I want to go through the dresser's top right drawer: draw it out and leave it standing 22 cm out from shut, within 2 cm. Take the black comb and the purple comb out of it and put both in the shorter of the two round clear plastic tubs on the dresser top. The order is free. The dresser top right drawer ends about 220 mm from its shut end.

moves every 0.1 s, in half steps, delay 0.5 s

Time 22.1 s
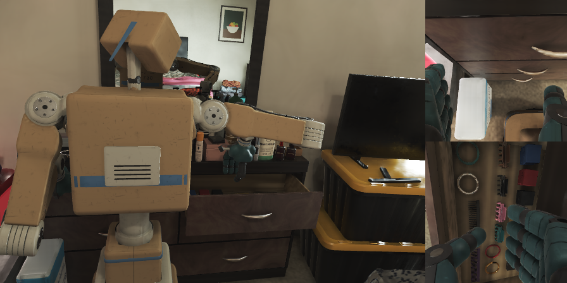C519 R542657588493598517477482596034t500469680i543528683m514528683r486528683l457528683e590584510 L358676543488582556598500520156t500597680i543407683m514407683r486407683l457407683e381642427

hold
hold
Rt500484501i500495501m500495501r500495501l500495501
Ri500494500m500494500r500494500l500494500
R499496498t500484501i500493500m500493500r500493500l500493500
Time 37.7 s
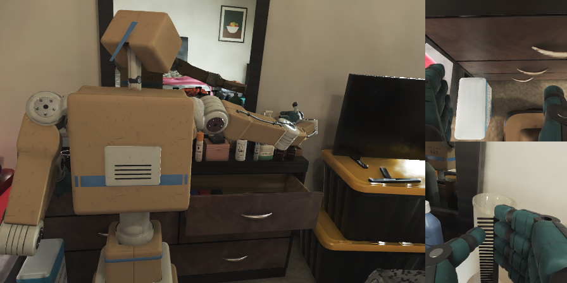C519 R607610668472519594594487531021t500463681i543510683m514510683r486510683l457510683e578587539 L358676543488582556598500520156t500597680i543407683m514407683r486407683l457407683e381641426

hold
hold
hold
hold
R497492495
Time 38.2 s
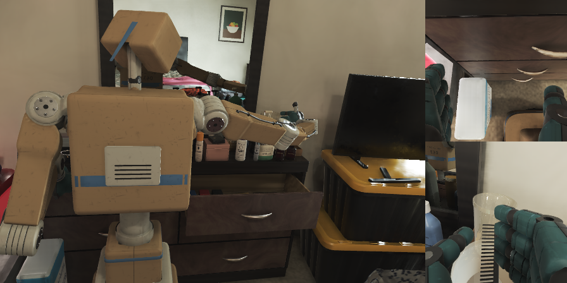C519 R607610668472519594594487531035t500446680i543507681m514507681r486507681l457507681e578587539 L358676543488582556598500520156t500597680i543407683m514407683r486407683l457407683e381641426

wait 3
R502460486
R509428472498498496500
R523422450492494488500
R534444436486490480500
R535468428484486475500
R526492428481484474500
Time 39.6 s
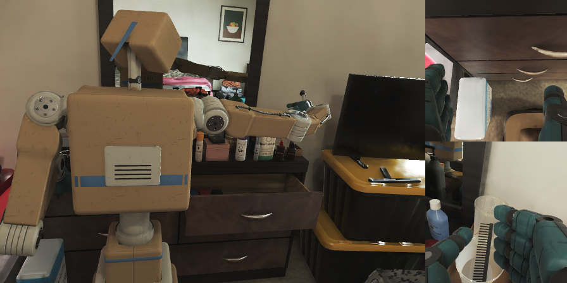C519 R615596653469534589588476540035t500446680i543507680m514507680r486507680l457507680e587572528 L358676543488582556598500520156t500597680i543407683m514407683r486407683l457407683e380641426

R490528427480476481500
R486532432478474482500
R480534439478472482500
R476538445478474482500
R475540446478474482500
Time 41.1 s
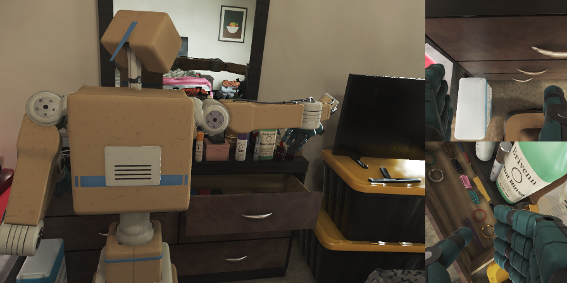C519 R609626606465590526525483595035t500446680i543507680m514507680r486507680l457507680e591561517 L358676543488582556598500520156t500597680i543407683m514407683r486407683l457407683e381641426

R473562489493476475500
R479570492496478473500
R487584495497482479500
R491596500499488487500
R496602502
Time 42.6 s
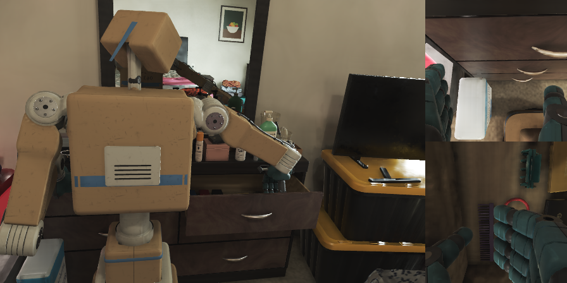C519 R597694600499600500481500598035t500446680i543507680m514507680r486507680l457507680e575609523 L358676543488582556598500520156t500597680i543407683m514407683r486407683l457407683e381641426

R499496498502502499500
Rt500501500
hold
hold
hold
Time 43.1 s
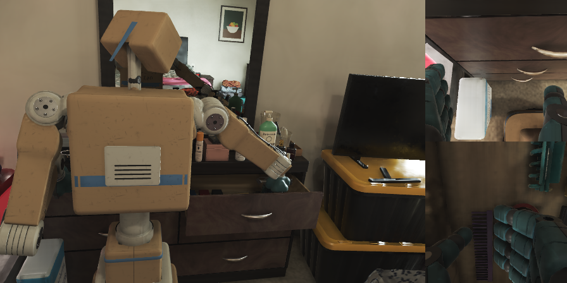C519 R597705600500600500481499598035t500446680i543507680m514507680r486507680l457507680e571613525 L358676543488582556598500520156t500597680i543407683m514407683r486407683l457407683e381641426

R499496498
R502496499
hold
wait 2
R497496499
R497500499
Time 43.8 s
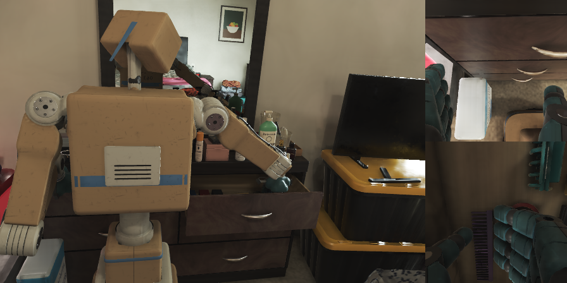C519 R597706600500600501482499598035t500447680i543507680m514507680r486507680l457507680e571613525 L358676543488582556598500520156t500597680i543407683m514407683r486407683l457407683e381642426

R496502500t500499500
R495504498t500499500
R495504498t500499500
R496506497t500500499
R497504499t500500499
R499506498t500501500
R499506498t500500501
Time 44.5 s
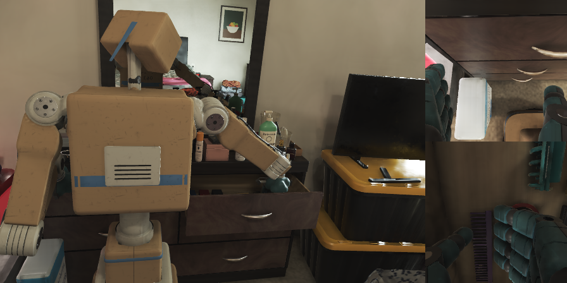C519 R597707600500600501482499598035t500447680i543507680m514507680r486507680l457507680e570614526 L358676543488582556598500520156t500597680i543407683m514407683r486407683l457407683e381642426

R499506498
R497504499
R499506498
R499496498t500500499i500499500m500499500r500499500l500499500
hold
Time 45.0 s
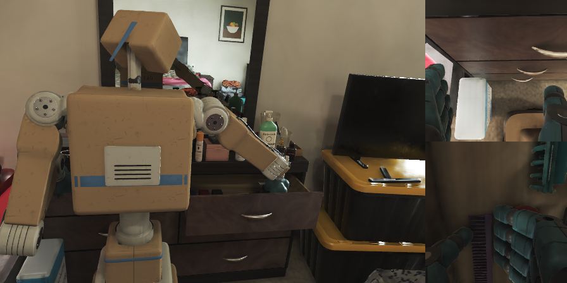C519 R596710600500600501482499598035t500447680i543507680m514507680r486507680l457507680e569615527 L358676543488582556598500520156t500597680i543407683m514407683r486407683l457407683e381642426

hold
R498496496
hold
Rt500500501
Rt500504501i500503503m500503503r500503503l500503503
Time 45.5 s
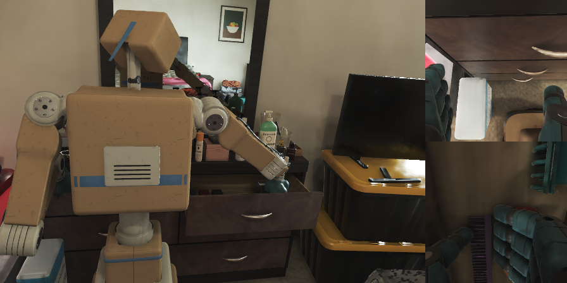C519 R596710600500600501482499598034t500447680i543506680m514506680r486506680l457506680e568615528 L358676543488582556598500520156t500597680i543407683m514407683r486407683l457407683e381642426

Rt500505501i500502503m500502503r500502503l500502503
R499498498t500505500i500501502m500501502r500501502l500501502
Rt500505500i500499501m500499501r500499501l500499501
R497496499t500505500
Rt500505500
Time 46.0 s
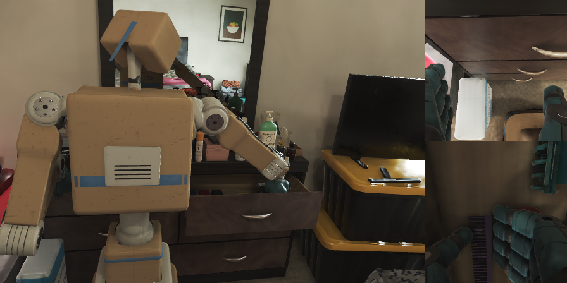C519 R596710600500600501482499598034t500447680i543507681m514507681r486507681l457507681e568615527 L358676543488582556598500520156t500597680i543407683m514407683r486407683l457407683e381642426

Rt500505500
R499494498t500505500
Rt500505500
R499492498t500505500
Rt500505500
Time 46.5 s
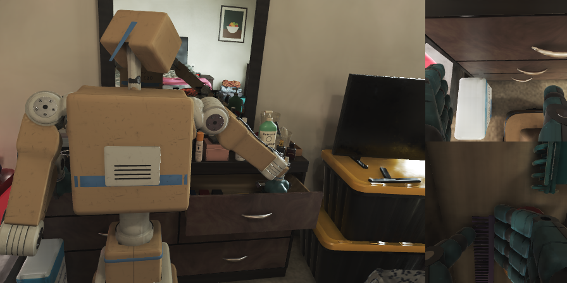C519 R596710600500600501482499598029t500453680i543507683m514507683r486507683l457507683e568615527 L358676543488582556598500520156t500597680i543407683m514407683r486407683l457407683e381642426

Rt500505500
Rt500505500
Rt500505500
Rt500505500
Rt500505500
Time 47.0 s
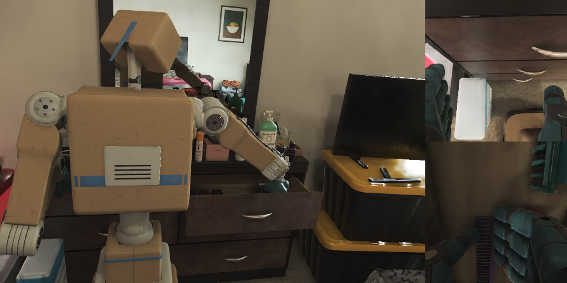C519 R596710600500600501482499598023t500458681i543507684m514507684r486507684l457507684e568615527 L358676543488582556598500520156t500597680i543407683m514407683r486407683l457407683e381642426

Rt500506500
hold
Rt500505500
Rt500505500
Rt500504499i500498499m500498499r500498499l500498499
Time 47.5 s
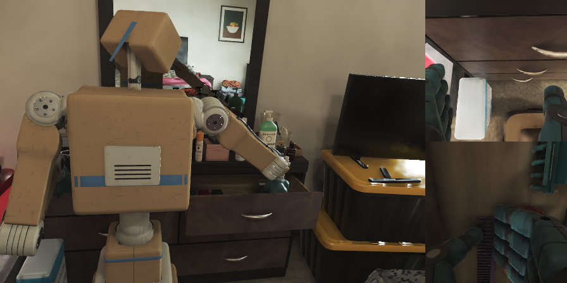C519 R596710600500600501482499598017t500464681i543507684m514507684r486507684l457507684e569615527 L358676543488582556598500520156t500597680i543407683m514407683r486407683l457407683e381642426

Rt500511496i500495498m500495498r500495498l500495498
Rt500517494i500492497m500492497r500492497l500492497
Rt500519493i500492496m500492496r500492496l500492496
hold
R499490498
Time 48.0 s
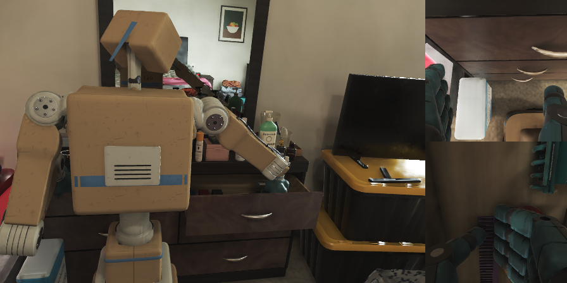C519 R596710600500600501482499598013t500469680i543507684m514507684r486507684l457507684e568615527 L358676543488582556598500520156t500597680i543407683m514407683r486407683l457407683e381642426

R498472496500498500500
R498448496
R498426496499498498500
R500410496
R502398495498498501500
R505392496
R507390497
R507390497
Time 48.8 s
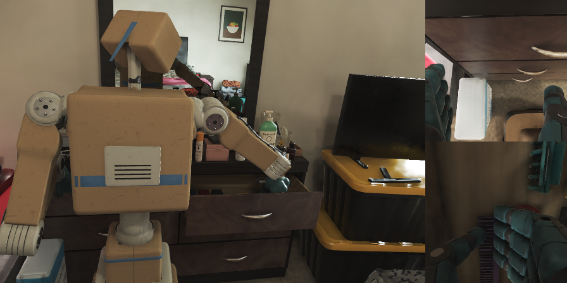C519 R596703600500600501481499598013t500469680i543507683m514507683r486507683l457507683e573611523 L358676543488582556598500520156t500597680i543407683m514407683r486407683l457407683e381641426

R507388497
R509390496499502503500
R511390495498510505500
R511392495498518510500
R513402500500526513500
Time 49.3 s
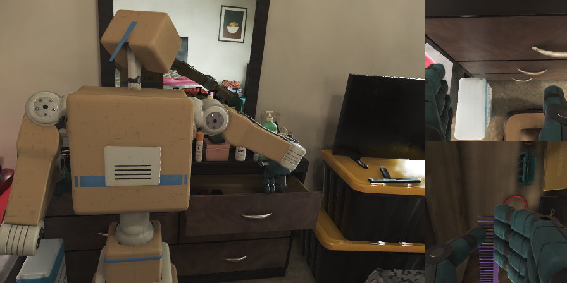C519 R598676599501600501480500598013t500469680i543507683m514507683r486507683l457507683e585594518 L358676543488582556598500520156t500597680i543407683m514407683r486407683l457407683e381641426

R517410503500532513500
R522416509502534514500
R526420517506532513500
R528424522510532511500
R527428529514532511500
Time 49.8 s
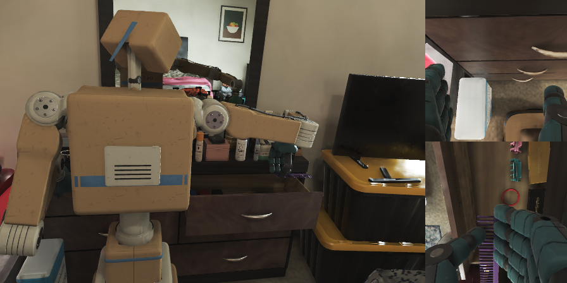C519 R600648599496600500489500599013t500469680i543507683m514507683r486507683l457507683e590572518 L358676543488582556598500520156t500597680i543407683m514407683r486407683l457407683e381641426

R527430534518532509500
R527434538519530509500
R524436542519528509500
R520442543520528510500
R518444547523528511500
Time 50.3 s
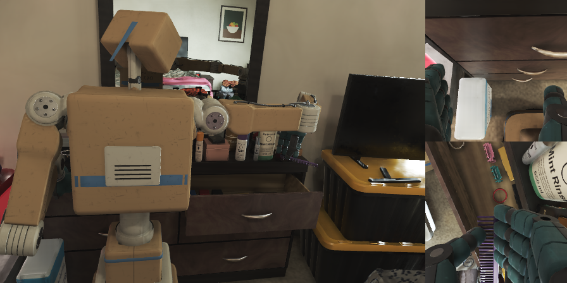C519 R607627604485599508521495598013t500469680i543507683m514507683r486507683l457507683e590562521 L358676543488582556598500520156t500597680i543407683m514407683r486407683l457407683e381641426

R513444547521528512500
R509446547519528513500
R505448548520526515500
R503450549523524516500
R499452549522524518500
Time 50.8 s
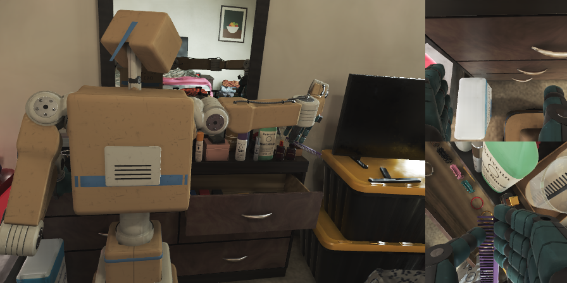C519 R614611617481593530548482586013t500469680i543507683m514507683r486507683l457507683e588558524 L358676543488582556598500520156t500597680i543407683m514407683r486407683l457407683e381641426

R495454551523522520500
R490456553523520520500
R490458553522520523500
R488462554522518523500
R487466552522518523500
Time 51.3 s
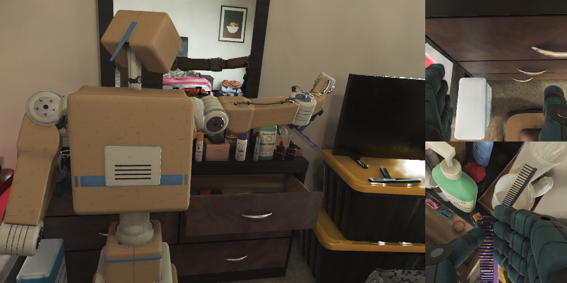C519 R616597632478583552570477567013t500469680i543507683m514507683r486507683l457507683e586559530 L358676543488582556598500520156t500597680i543407683m514407683r486407683l457407683e381641426

R489468552523518525500
R492468553523518525500
R492472553522518523500
R490476549521516521500
R490478544519514522500
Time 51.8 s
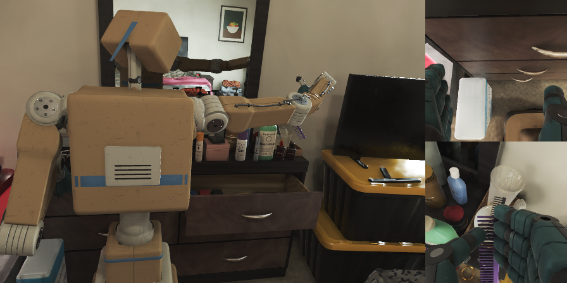C519 R614587648473566571586482549013t500469680i543507683m514507683r486507683l457507683e583561536 L358676543488582556598500520156t500597680i543407683m514407683r486407683l457407683e381641426

R491480537516512519500
R490484527513510514500
R494488511508506507500
hold
R497496495502502499500
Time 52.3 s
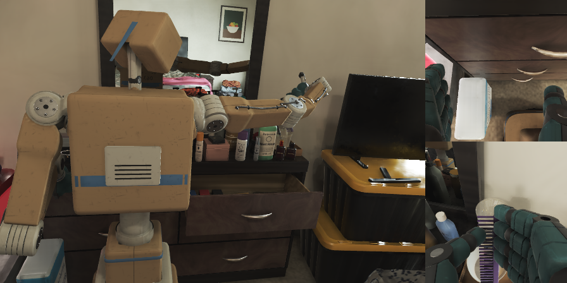C519 R611580663473544585595495532013t500469680i543507683m514507683r486507683l457507683e580565542 L358676543488582556598500520156t500597680i543407683m514407683r486407683l457407683e381641426

hold
hold
R497524495
R497552493
R498570492
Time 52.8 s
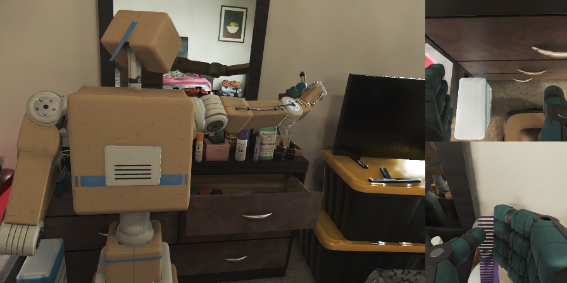C519 R611578669475536590596502526013t500469680i543507683m514507683r486507683l457507683e579567543 L358676543488582556598500520156t500597680i543407683m514407683r486407683l457407683e381641426

R500568491
R500562491
R498552492
R497542493
R497536495
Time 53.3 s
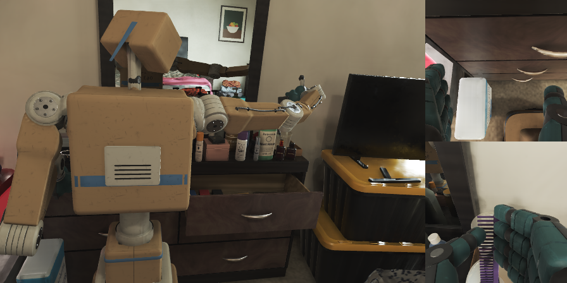C519 R611586669475535590597501526013t500469680i543507683m514507683r486507683l457507683e580572541 L358676543488582556598500520156t500597680i543407683m514407683r486407683l457407683e381641426

R499528494
R497522493
R497510495
hold
R496494495
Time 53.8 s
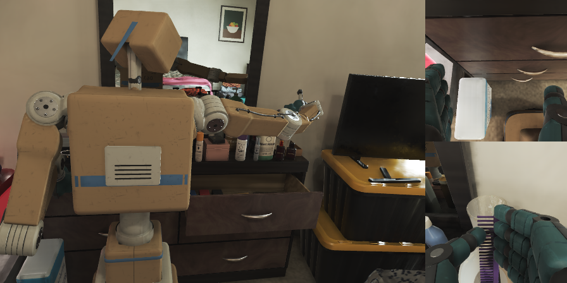C519 R611602668475535590596501526013t500469680i543507683m514507683r486507683l457507683e579579541 L358676543488582556598500520156t500597680i543407683m514407683r486407683l457407683e381641426

hold
hold
hold
hold
R495494494
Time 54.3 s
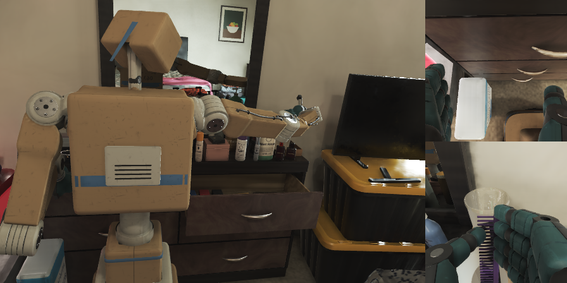C519 R611607668475535590596502526013t500469680i543507683m514507683r486507683l457507683e578580542 L358676543488582556598500520156t500597680i543407683m514407683r486407683l457407683e381641426

R494494492
hold
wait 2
Ri500492497m500492497r500492497l500492497
Rt500514495i500500498m500500498r500500498l500500498
Rt500504498i500512500m500516501r500516501l500516501
